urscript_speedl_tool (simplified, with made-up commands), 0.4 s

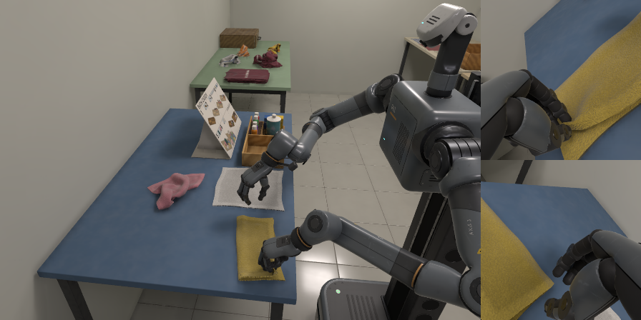R 44 691 875, 0 100 0, -95 0 -32, 29, tips 17 24 123, 26 70 124, 6 70 125, -13 40 66. L 92 754 638, -6 100 1, 99 6 -11, 0, tips 18 -42 122, 25 -58 125, 6 -55 124, -14 -43 56. Base. Camera 789, 0 52 85, 100 1 0

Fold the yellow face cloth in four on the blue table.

right: speedl(in_tool([0.000, 0.000, 0.000, 0.00, 0.00, 0.00]), a=5)
right: rq_move(177)
right: set_thumb([0.000, 0.000, 0.000])
right: set_index([0.000, 0.000, 0.000])
right: set_middle([0.000, 0.000, 0.000])
right: set_ring([0.000, 0.000, 0.000])
left: speedl(in_tool([0.001, 0.006, 0.015, -0.04, 0.00, 0.00]), a=5)
left: rq_move(254)
left: set_thumb([-0.001, 0.004, 0.001])
left: set_index([0.000, -0.002, 0.001])
left: set_middle([0.000, 0.000, 0.000])
left: set_ring([0.000, 0.000, 0.000])
set_base([0.000, 0.000, 0.000])
